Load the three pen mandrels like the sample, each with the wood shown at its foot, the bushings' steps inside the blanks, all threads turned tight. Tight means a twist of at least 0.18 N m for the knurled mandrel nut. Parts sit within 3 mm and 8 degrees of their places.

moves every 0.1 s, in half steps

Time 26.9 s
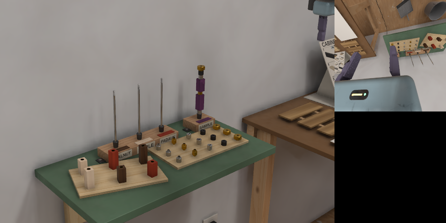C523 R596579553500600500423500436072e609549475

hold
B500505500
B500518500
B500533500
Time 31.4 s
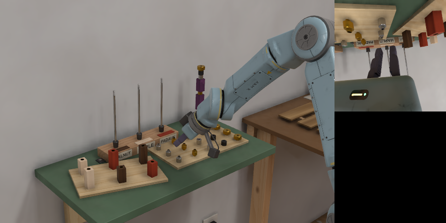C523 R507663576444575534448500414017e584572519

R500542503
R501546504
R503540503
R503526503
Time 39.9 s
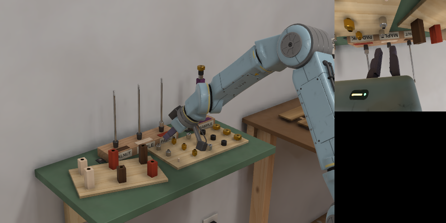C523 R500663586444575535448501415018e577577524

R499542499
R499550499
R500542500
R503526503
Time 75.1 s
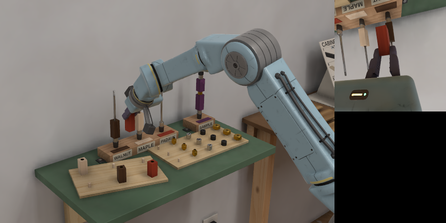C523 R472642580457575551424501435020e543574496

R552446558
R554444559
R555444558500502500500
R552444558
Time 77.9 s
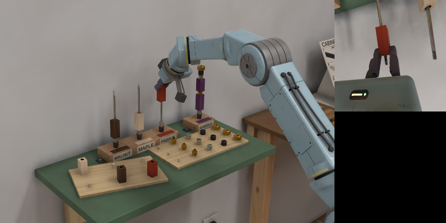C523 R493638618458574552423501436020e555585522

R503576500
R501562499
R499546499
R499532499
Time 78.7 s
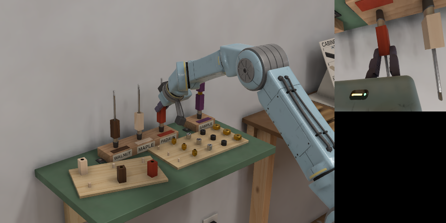C523 R493654618458574552423501436020e554589525

hold
R500504500500500500510
hold
R500498497
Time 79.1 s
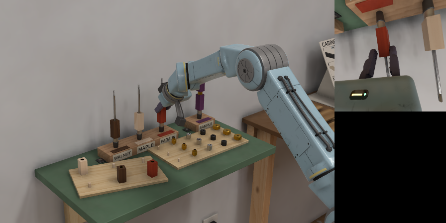C523 R493654618458574552423501436030e554589525

R503492489
R515490475
R529492463500498500488
R547498447500492500500
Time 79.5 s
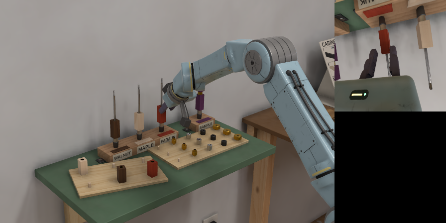C523 R498653611457574552424501435026e557583522

R556508436500486500500
R562520431497478500500
R560528429497472500500
R557532432499472499500
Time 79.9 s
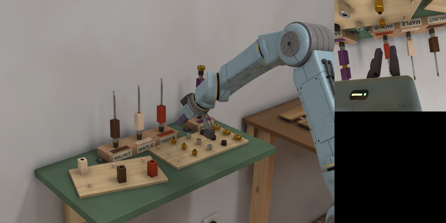C523 R511658596449575543436501423018e577575521

R554528435499472499500
R542522448500478500500
R530516465500484500500
R514510482
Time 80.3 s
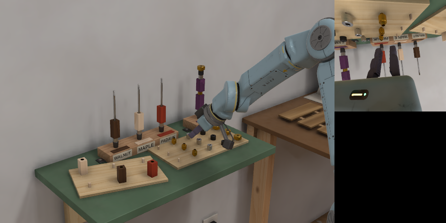C523 R519662586444575536448502415018e593574523

R507506493497496500500
R503502497
R501500499500500500500
hold
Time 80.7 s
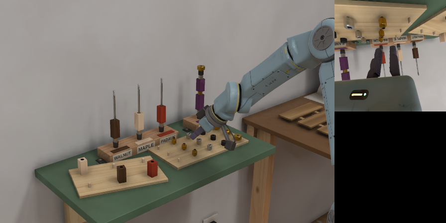C523 R520662585444575535449501414018e595574523

hold
hold
hold
R500522503
R500544503
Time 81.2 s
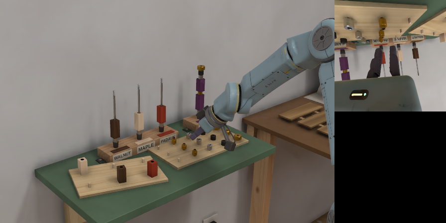C523 R520664585444575535448501414018e595575525

R500548503
R500540500
R501528501
R503514503
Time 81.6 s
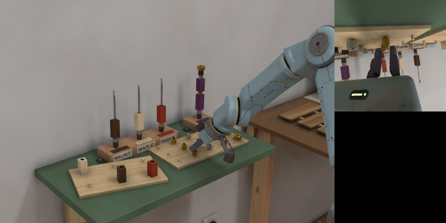C523 R520673586444575534449501414018e595580530

hold
hold
R500502500500500500490
hold
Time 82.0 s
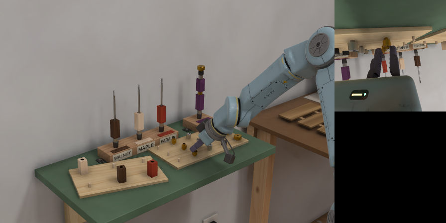C523 R520673586444575535448501414016e595580530

hold
hold
R500498500
R500486500
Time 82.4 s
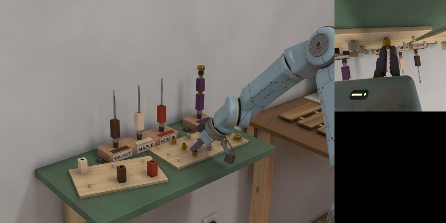C523 R520673586444575535448501414008e595580530

R499470501
R497446503500502500500
R492426510500504500500
R483416523500508500500
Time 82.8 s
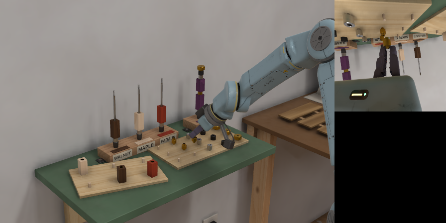C523 R519660588445575536446501416008e594574524

R471416537500514500500
R465416545500516500500
R462416548500518500500
R464418549500520500500
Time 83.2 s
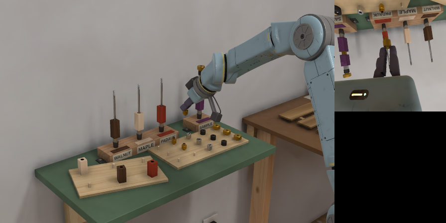C523 R512641598449575542436500423008e582569516

R462418548500518500500
R464418546500518500500
R465424548500518500500
R456434553501516499500
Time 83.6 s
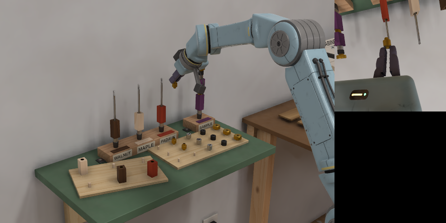C523 R503624608456575549426500432008e569571514

R455454557501512499500
R458474552500508500500
R468492539
R480500523
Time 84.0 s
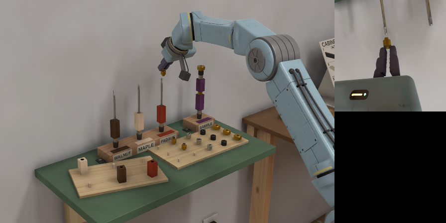C523 R495619618458576551423501436008e559582521

R491502514
R497500506
hold
hold
R500504500
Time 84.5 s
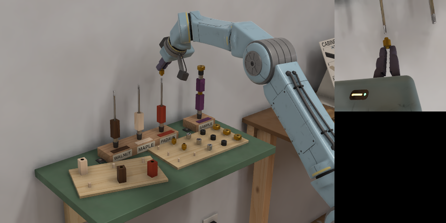C523 R495619619458575551423501436008e558584523

R500510500
R500512500
R500512500
R500512500
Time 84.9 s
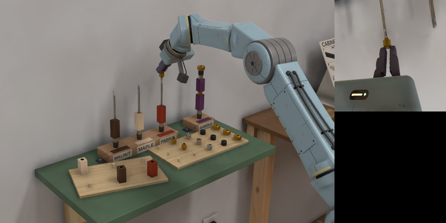C523 R495622619458575551423501436008e558584523

R500514500
R500512500500500500500
hold
hold
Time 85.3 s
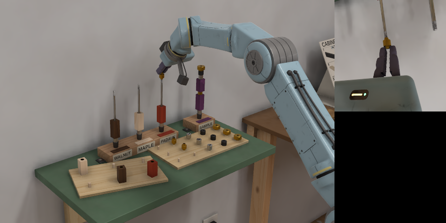C523 R495622619458575551423501436008e558584523

hold
R499524501
R497538503
R497552503
